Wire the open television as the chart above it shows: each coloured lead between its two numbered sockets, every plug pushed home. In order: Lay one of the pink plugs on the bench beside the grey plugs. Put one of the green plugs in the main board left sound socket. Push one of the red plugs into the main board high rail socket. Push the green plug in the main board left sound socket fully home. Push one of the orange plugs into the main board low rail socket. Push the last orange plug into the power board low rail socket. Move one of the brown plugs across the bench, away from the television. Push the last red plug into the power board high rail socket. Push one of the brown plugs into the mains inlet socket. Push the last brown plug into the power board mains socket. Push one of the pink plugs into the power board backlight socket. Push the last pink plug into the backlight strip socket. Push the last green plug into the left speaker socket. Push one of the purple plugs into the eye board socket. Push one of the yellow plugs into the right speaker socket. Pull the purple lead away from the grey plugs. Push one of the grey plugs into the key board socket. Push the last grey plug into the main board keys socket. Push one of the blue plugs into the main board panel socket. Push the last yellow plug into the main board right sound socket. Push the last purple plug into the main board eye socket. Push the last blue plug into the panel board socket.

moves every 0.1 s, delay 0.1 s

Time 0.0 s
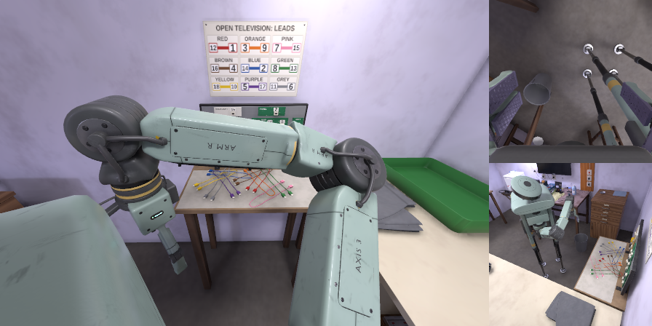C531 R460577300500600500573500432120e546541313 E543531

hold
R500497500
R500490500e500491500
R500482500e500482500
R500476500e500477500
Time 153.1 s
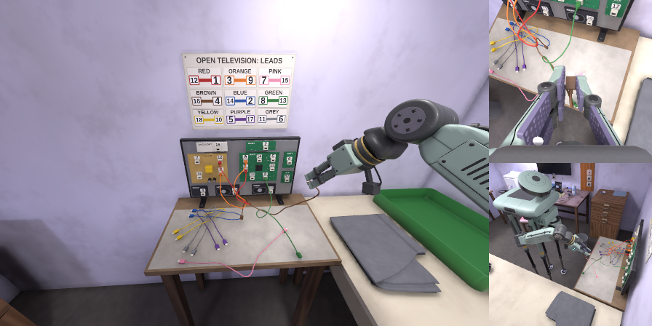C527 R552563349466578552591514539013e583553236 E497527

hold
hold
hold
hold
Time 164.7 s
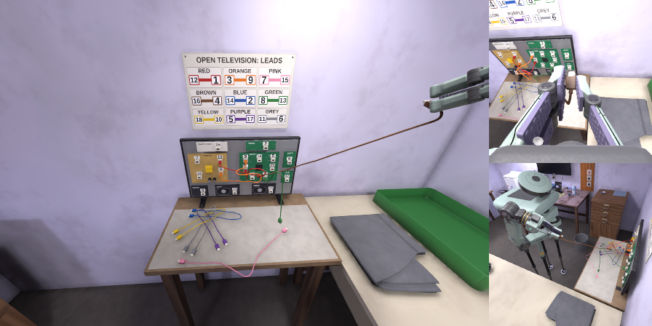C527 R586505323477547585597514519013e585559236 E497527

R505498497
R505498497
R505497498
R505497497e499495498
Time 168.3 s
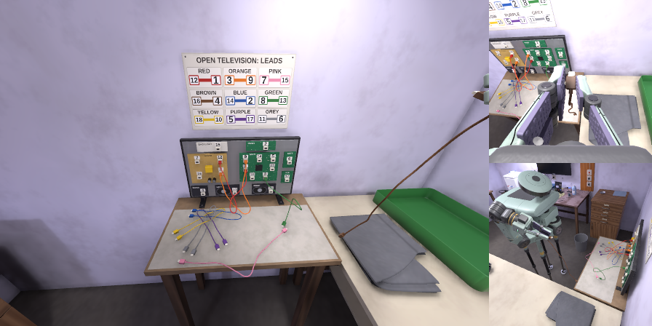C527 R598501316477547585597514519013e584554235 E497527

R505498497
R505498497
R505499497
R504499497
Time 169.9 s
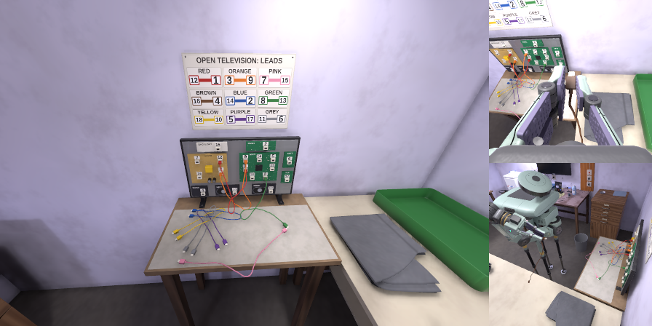C527 R604499312477547585597514519013e582550236 E497527

hold
hold
hold
hold
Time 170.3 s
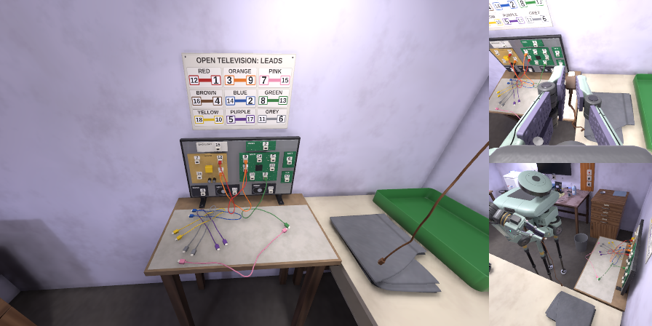C527 R604499312477547585597514519013e582550236 E497527

hold
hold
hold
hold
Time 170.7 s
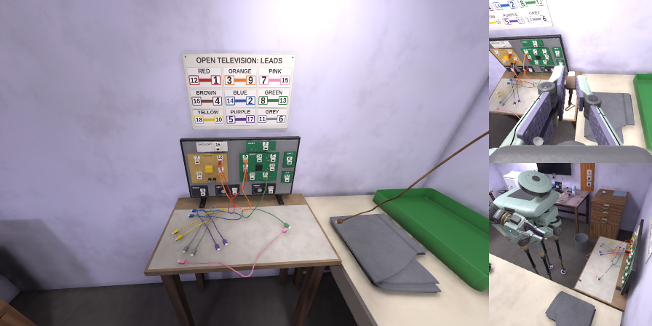C527 R604499312477547585597514519013e582550236 E497527

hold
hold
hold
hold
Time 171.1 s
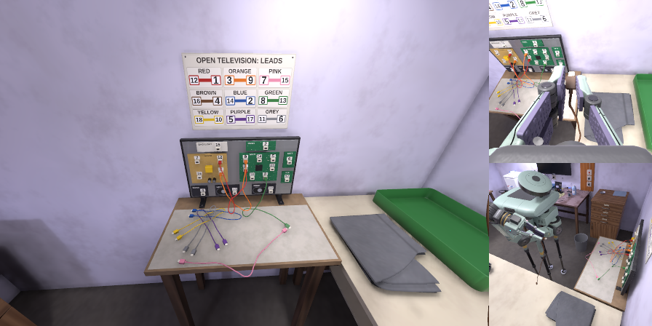C527 R604499312477547585597514519013e582550236 E497527

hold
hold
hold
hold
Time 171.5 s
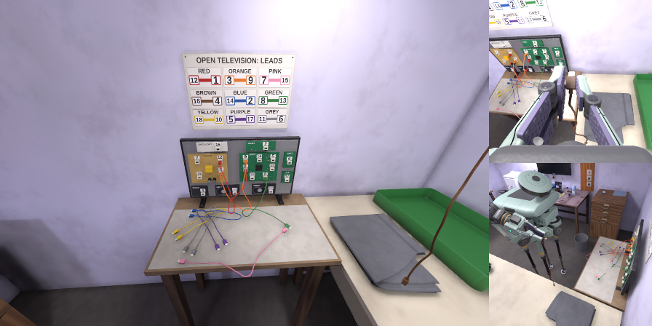C527 R604499312477547585597514519013e582550236 E497527

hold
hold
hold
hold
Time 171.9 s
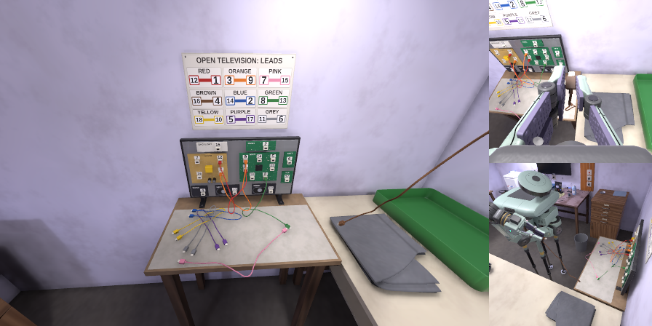C527 R604499312477547585597514519013e582550236 E497527

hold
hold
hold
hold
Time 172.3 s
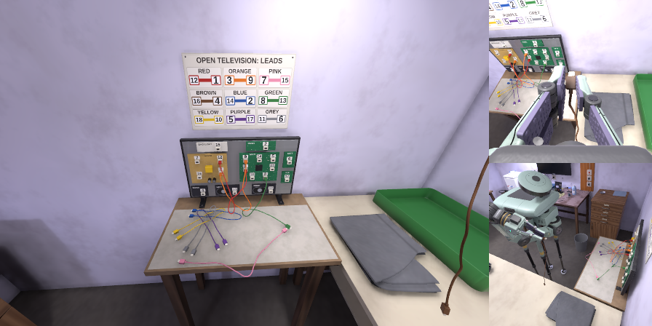C527 R604499312477547585597514519013e582550236 E497527

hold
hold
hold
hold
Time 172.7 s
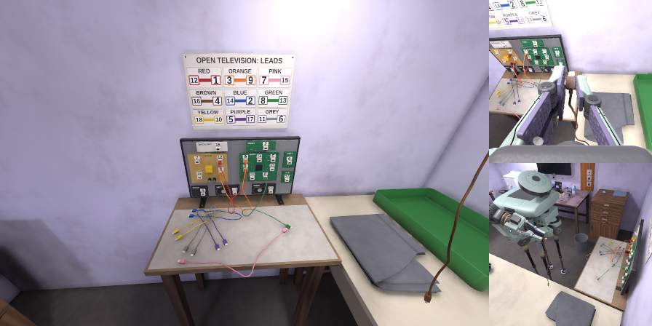C527 R604499312477547585597514519013e582550236 E497527

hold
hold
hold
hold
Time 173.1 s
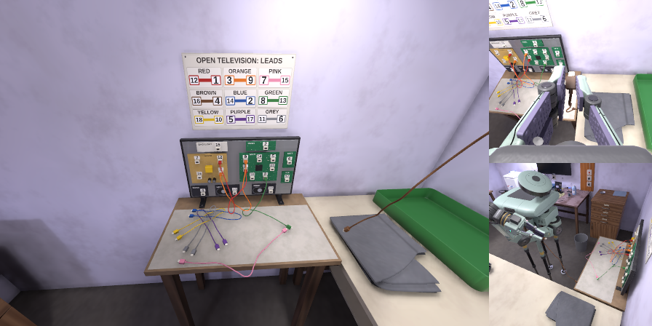C527 R604499312477547585597514519013e582550236 E497527

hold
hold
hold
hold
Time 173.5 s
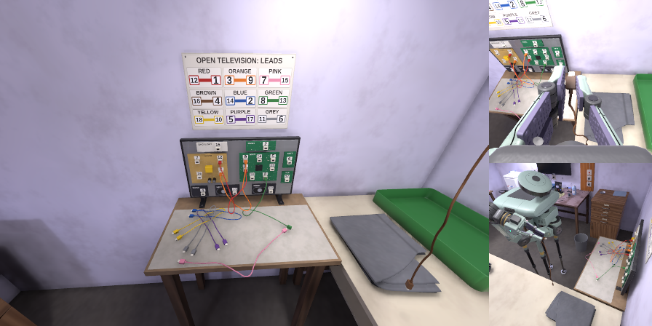C527 R604499312477547585597514519013e582550236 E497527

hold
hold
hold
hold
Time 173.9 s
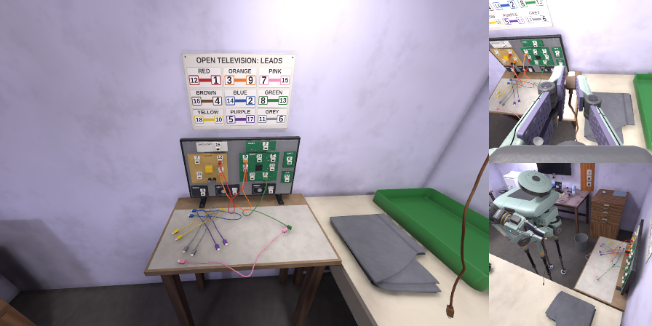C527 R604499312477547585597514519013e582550236 E497527

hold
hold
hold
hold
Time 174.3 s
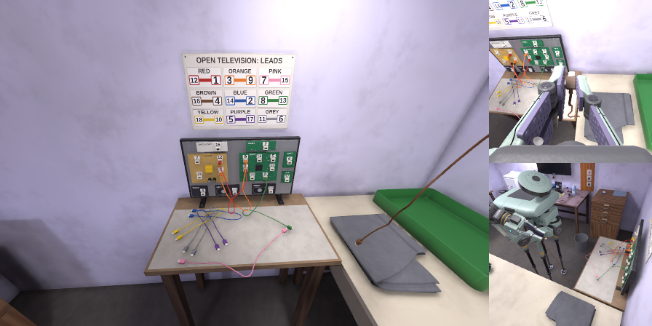C527 R604499312477547585597514519013e582550236 E497527

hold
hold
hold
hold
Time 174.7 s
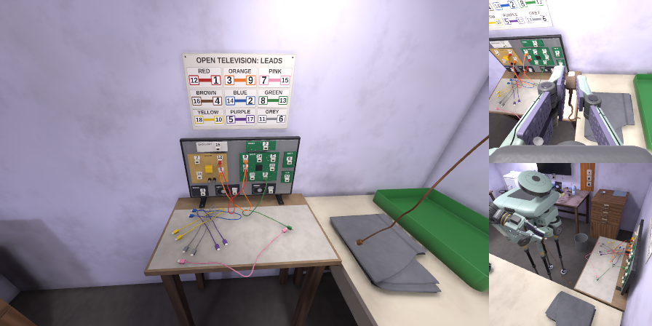C527 R604499312477547585597514519013e582550236 E497527

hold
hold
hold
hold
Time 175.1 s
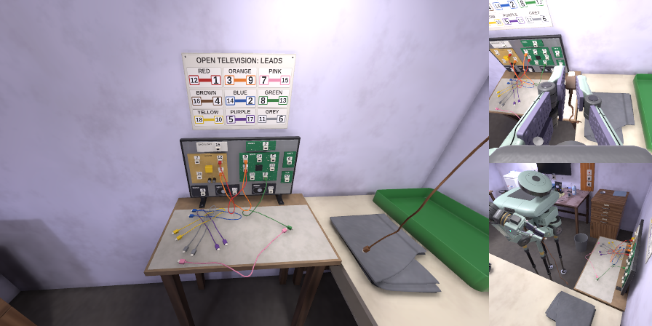C527 R604499312477547585597514519013e582550236 E497527

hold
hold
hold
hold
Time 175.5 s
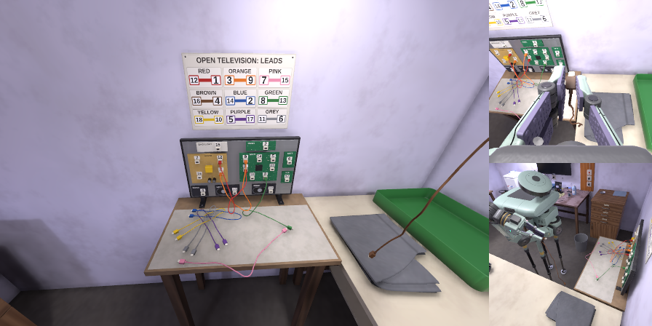C527 R604499312477547585597514519013e582550236 E497527

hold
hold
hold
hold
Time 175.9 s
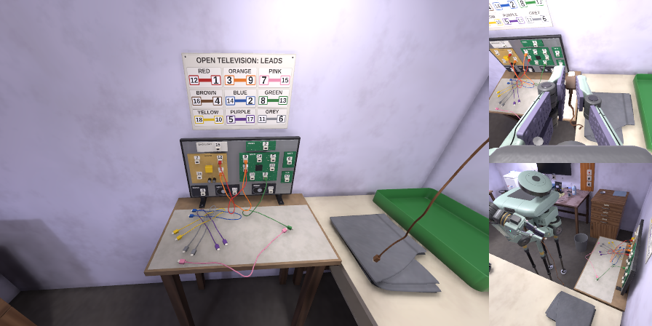C527 R604499312477547585597514519013e582550236 E497527

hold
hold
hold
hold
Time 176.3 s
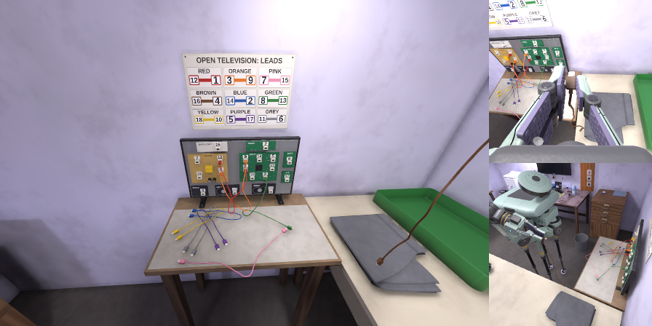C527 R604499312477547585597514519013e582550236 E497527

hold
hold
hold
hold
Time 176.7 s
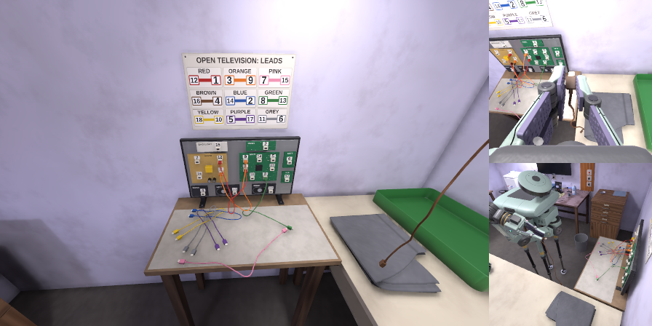C527 R604499312477547585597514519013e582550236 E497527

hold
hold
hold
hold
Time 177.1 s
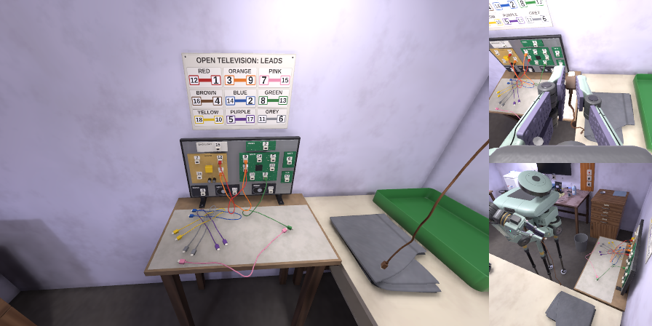C527 R604499312477547585597514519013e582550236 E497527

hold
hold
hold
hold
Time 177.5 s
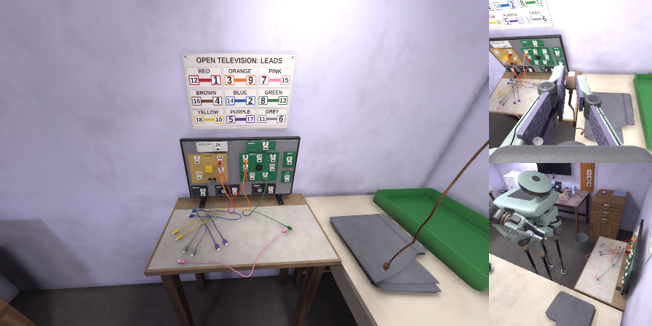C527 R604499312477547585597514519013e582550236 E497527

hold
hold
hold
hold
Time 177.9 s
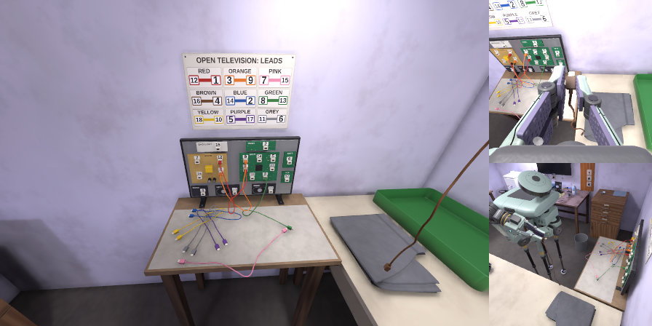C527 R604499312477547585597514519013e582550236 E497527

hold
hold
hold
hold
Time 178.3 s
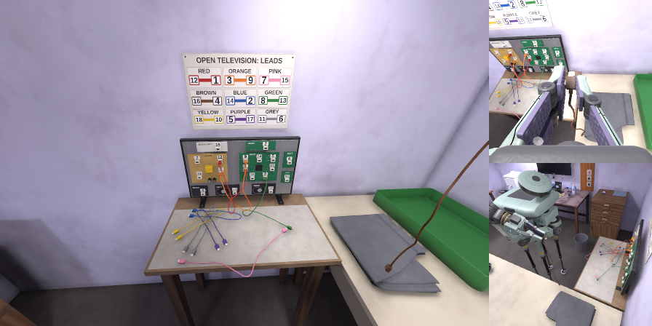C527 R604499312477547585597514519013e582550236 E497527

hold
R496500502500499500500
R492500505
R485501510499498500500e500501500
R479502514498498500500
